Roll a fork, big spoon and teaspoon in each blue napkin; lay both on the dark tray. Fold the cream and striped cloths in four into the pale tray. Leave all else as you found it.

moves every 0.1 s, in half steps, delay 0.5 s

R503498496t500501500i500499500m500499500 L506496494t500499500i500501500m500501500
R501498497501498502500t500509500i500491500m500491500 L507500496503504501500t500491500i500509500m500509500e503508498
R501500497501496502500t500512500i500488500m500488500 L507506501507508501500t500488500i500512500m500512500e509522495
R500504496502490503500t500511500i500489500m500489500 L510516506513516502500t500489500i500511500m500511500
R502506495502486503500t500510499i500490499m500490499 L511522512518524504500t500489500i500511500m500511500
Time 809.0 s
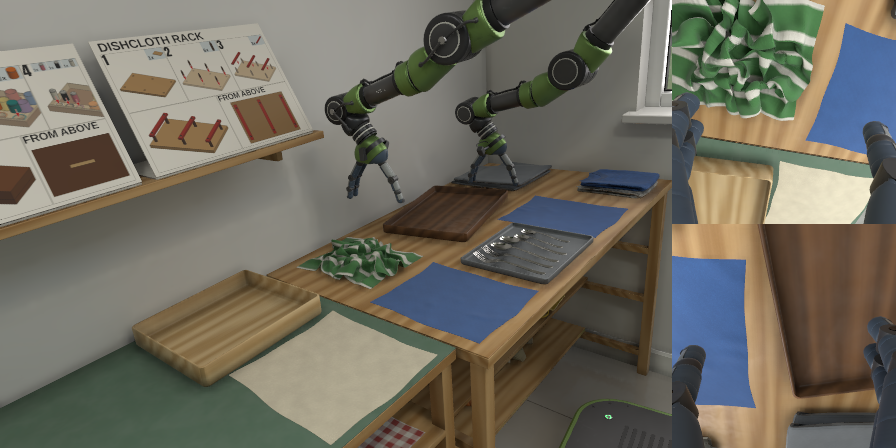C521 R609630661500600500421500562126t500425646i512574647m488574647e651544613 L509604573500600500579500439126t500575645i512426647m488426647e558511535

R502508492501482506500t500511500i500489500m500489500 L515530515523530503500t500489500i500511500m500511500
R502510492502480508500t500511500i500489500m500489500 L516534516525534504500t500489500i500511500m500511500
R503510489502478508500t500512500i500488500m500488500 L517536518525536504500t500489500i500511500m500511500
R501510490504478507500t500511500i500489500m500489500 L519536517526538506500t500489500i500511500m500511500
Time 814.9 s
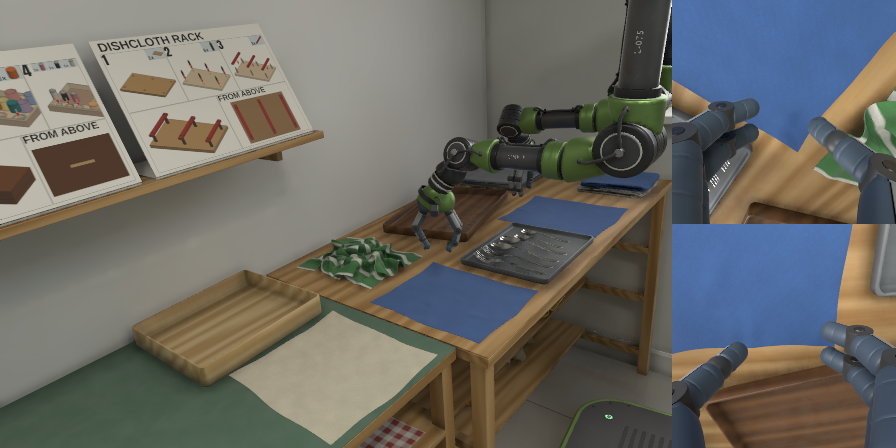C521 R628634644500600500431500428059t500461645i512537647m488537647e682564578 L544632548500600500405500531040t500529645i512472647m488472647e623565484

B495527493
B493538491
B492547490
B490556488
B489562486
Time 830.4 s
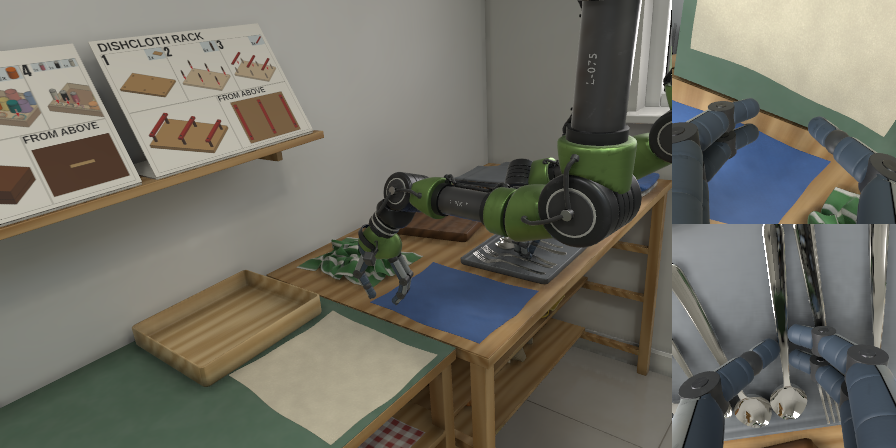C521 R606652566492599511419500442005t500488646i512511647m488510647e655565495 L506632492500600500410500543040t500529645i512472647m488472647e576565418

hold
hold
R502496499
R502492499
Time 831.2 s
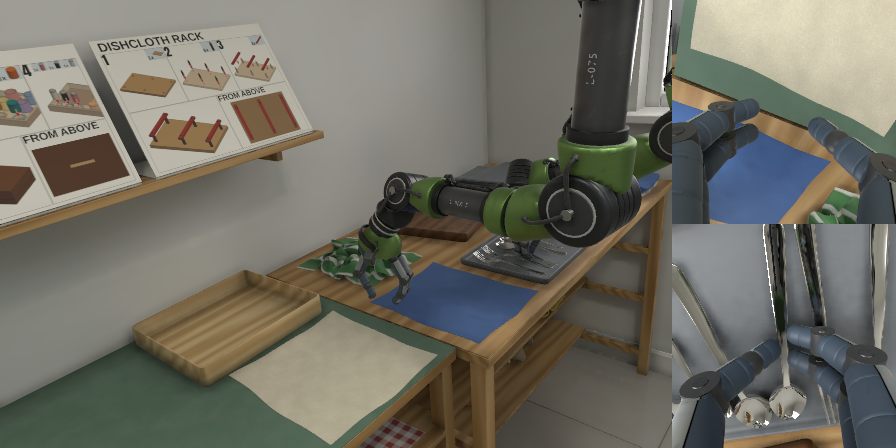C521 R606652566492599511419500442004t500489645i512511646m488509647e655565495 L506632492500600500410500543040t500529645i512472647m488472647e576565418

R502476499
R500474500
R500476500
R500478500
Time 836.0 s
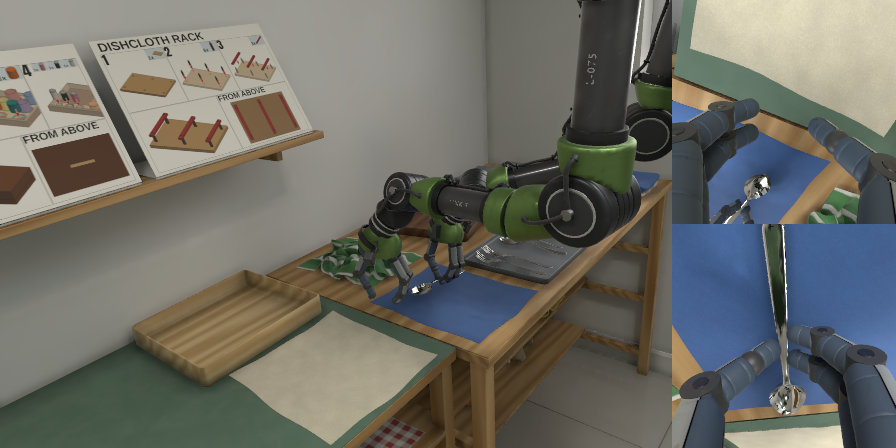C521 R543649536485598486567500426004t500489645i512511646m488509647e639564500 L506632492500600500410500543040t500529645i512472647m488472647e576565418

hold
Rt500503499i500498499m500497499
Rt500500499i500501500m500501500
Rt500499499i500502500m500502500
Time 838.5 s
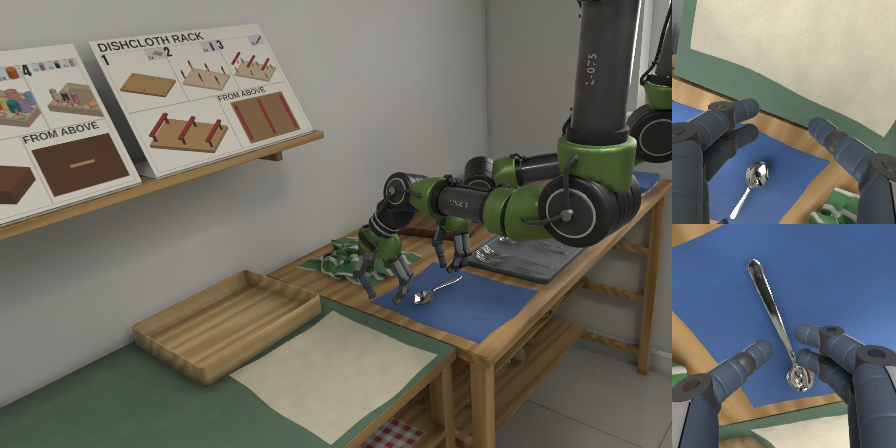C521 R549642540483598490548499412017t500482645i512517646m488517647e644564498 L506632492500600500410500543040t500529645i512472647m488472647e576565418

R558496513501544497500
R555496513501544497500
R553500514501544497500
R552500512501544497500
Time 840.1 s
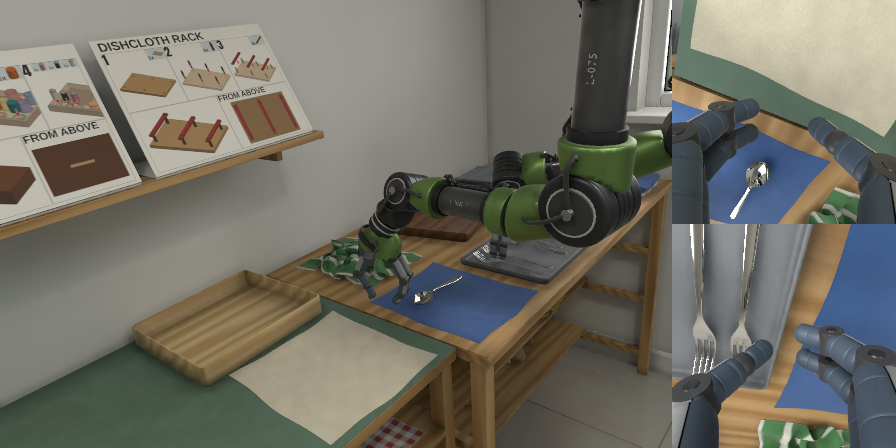C521 R583641549486599507454500411017t500482645i512517646m488517647e658565493 L506632492500600500410500543040t500529645i512472647m488472647e576565418

R520506503502516499500
R510502501500508500500
hold
hold
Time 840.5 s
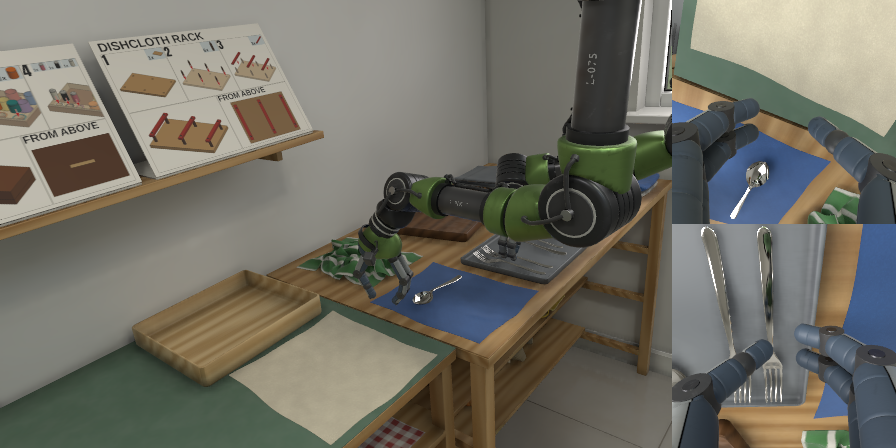C521 R591644551489599509435499424017t500482645i512517646m488517647e658565492 L506632492500600500410500543040t500529645i512472647m488472647e576565418

hold
R502502499t500501500m500498500
R502506499498500501500t500505498i500497499m500496498
R500510500t500501500i500499500m500499500
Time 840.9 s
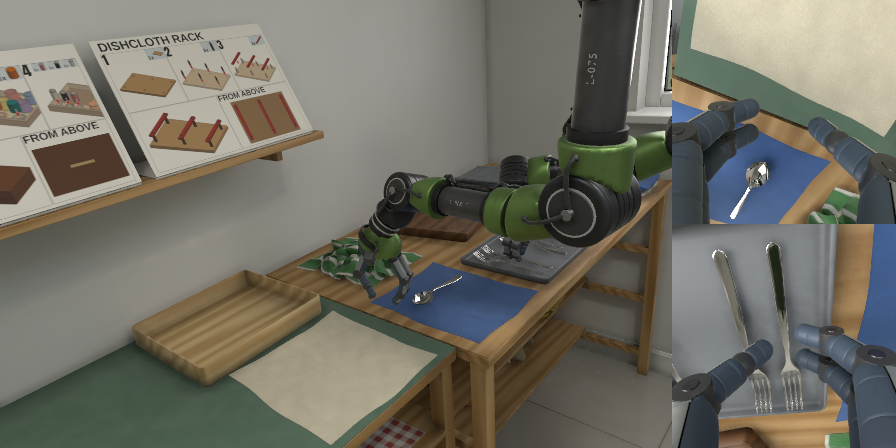C521 R595645552490599510428500431017t500482645i512517646m488517647e659565492 L506632492500600500410500543040t500529645i512472647m488472647e576565418

R500512500496500500500m500501500
R500514500t500498501
R500516500496500500500
R500518500497500502500
R500518500497500502500
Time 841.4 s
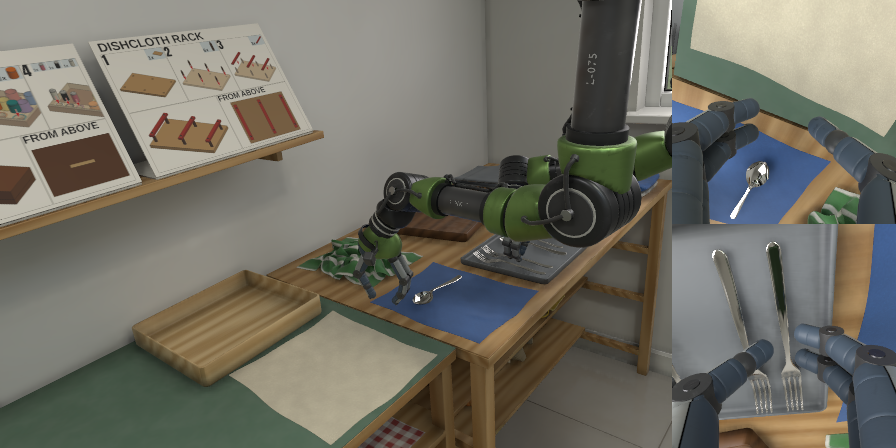C521 R594646552490599510428500431015t500484645i512516646m488515646e659565492 L506632492500600500410500543040t500529645i512472647m488472647e576565418

R500518500497500502500
R500516500496500500500
R500514500
R500510500
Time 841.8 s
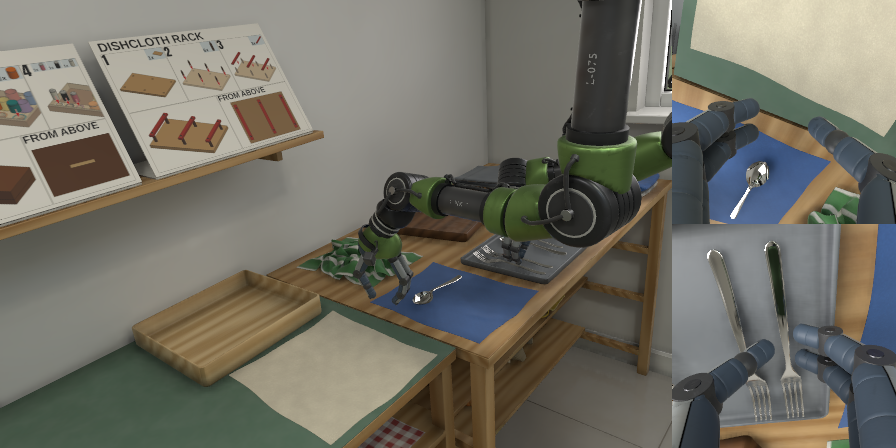C521 R594648552490599508428498431015t500483645i512516646m488516646e657565493 L506632492500600500410500543040t500529645i512472647m488472647e576565418

R502506499498500501500
hold
hold
hold
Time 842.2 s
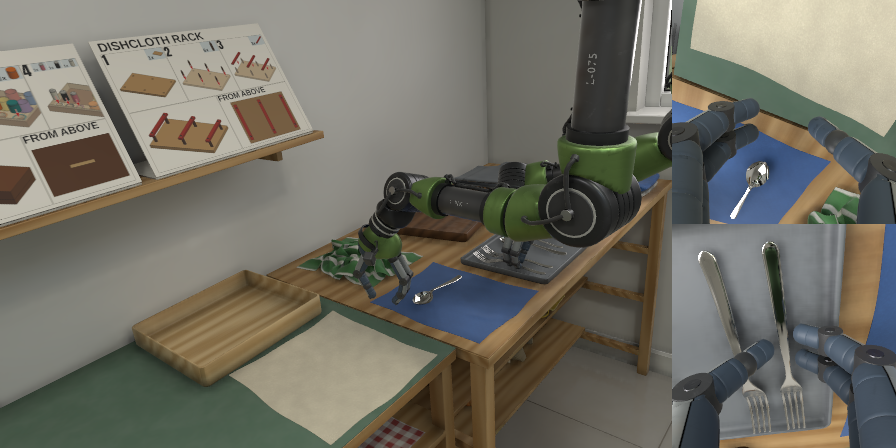C521 R594651552489599505428496431016t500483645i512516646m488516646e656565493 L506632492500600500410500543040t500529645i512472647m488472647e576565418

Rt500504500i500496500m500495500
hold
Rt500504500
Rt500504500i500496500m500495500
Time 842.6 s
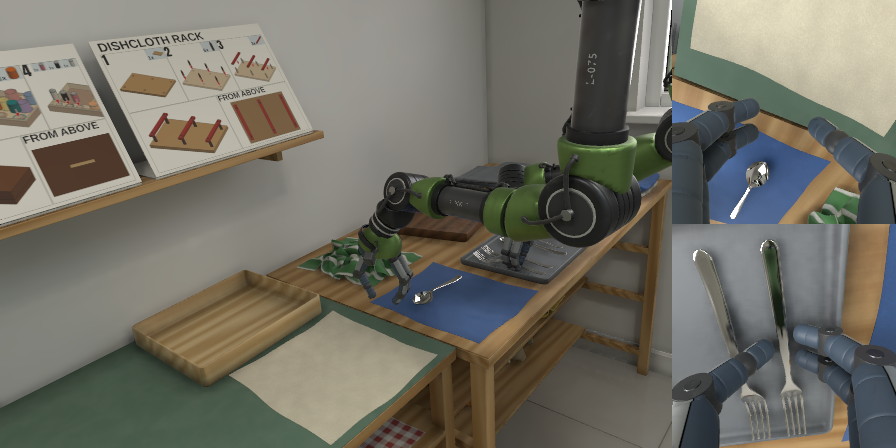C521 R594652552489599504428495431015t500483645i512516646m488516646e655565494 L506632492500600500410500543040t500529645i512472647m488472647e576565418

Rt500504500i500496500m500495500
Rt500504500i500496500m500495500
Rt500499500i500496500m500500499
Rt500502499i500499500m500497499
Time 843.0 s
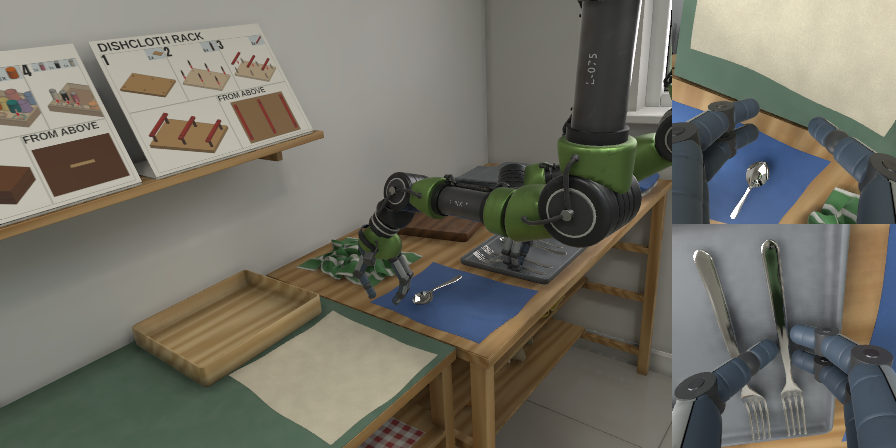C521 R594652552489599504428495431009t500487645i512513646m488512647e655565494 L506632492500600500410500543040t500529645i512472647m488472647e576565418

Rt500505497i500497498m500495497
Rm500495498
Rt500506498
Rt500505499
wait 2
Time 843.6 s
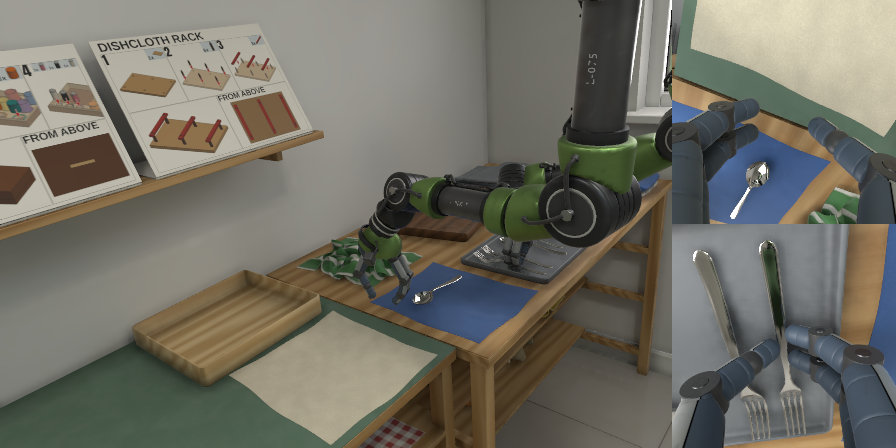C521 R594652552489599504428495431003t500489645i512509646m488509646e655565494 L506632492500600500410500543040t500529645i512472647m488472647e576565418

hold
R500498500
R500496500
R500490500
R501486497
R501484497500498500500
R501482497m500498500
R500480500i500499500m500498500
R502480499t500501502i500499502m500498502
R502486499i500499502
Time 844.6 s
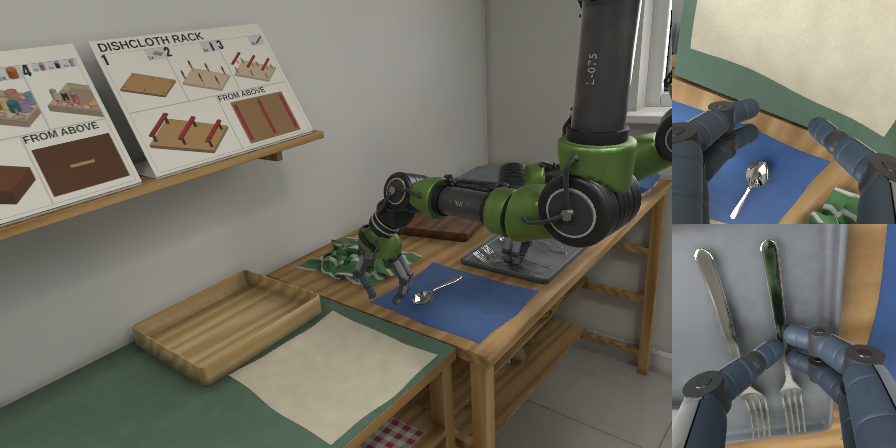C521 R594651552489599504428495431000t500492644i512508645m488507646e655565494 L506632492500600500410500543040t500529645i512472647m488472647e576565418

Ri500498501m500499501
Rt500502499m500497499
Rt500504498i500497499m500496498
Rt500504498
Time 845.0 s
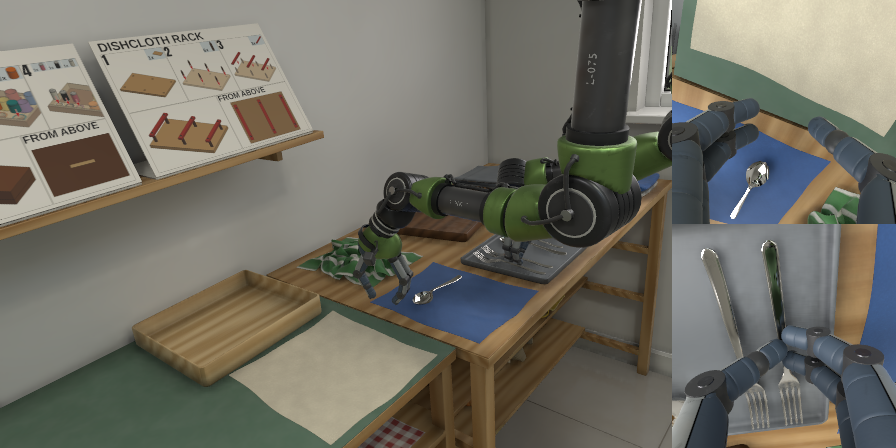C521 R594649552489599504429495430000t500494644i512507645m488505645e656565493 L506632492500600500410500543040t500529645i512472647m488472647e576565418

Rt500503499i500498499m500498499
hold
hold
hold
Rt500502499
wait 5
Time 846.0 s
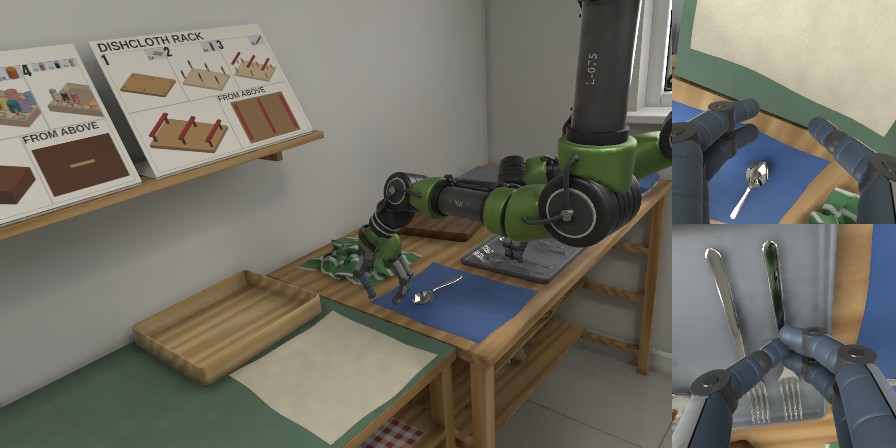C521 R594647552489599504429495430000t500495645i512505646m488504647e657565493 L506632492500600500410500543040t500529645i512472647m488472647e576565418

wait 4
R498498501
R496500505499500498500t500500499i500501499m500500499
R490500508500498496500t500494500i500505500m500505500
R490500510t500489500i500510500m500510500
R488502511499498494500t500489501i500510501m500511500
R488504511499498494500
R488504511499498494500
R488506511499498494500t500499500
R490508510499498494500
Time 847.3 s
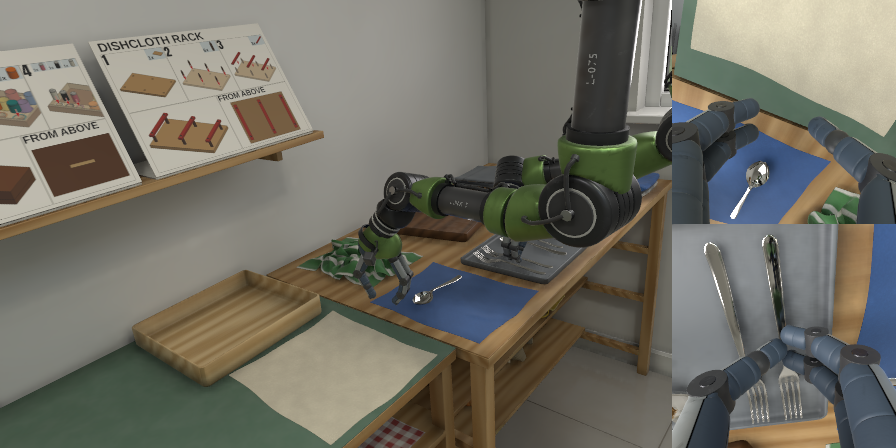C521 R593648553490599504429496430000t500492645i512507646m488506646e656565494 L506632492500600500410500543040t500529645i512472647m488472647e576565418

R491510509
R495514507500500496500
R494514506
R496514505501500497500
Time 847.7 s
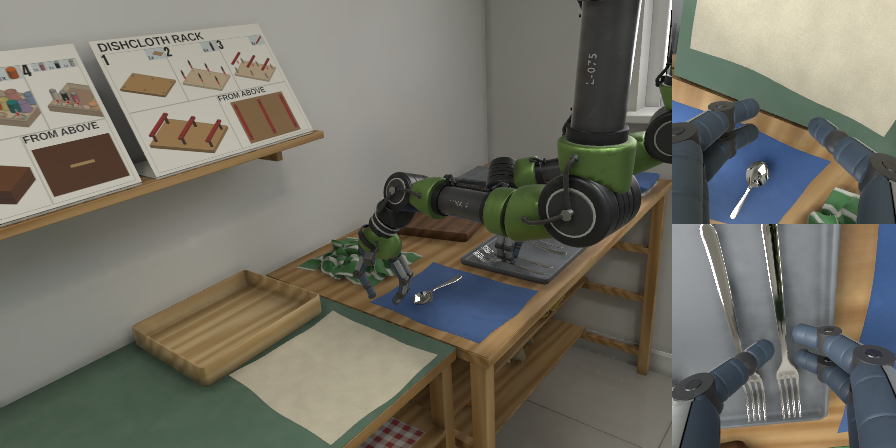C521 R591648555494600503430497429015t500483646i512516647m488516646e652565496 L506632492500600500410500543040t500529645i512472647m488472647e576565418

R497512502
hold
hold
hold
